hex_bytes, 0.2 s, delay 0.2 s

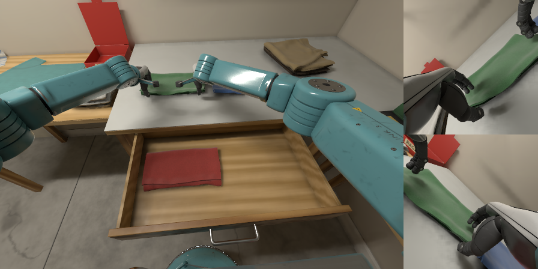R -14 409 575, -3 96 27, -9 -27 96, 50, tips 15 14 124, 21 79 125, 4 80 125. L -221 410 562, -2 97 26, 8 26 -96, 50, tips 15 -14 124, 21 -79 125, 4 -79 125. Base. Head -5 52. Camera 1289, 0 79 61, 100 0 0

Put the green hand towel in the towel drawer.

8017FC8488498018007938008008008008008008008008008018078557B57F88037A2800800800800800800800800800800800800800800
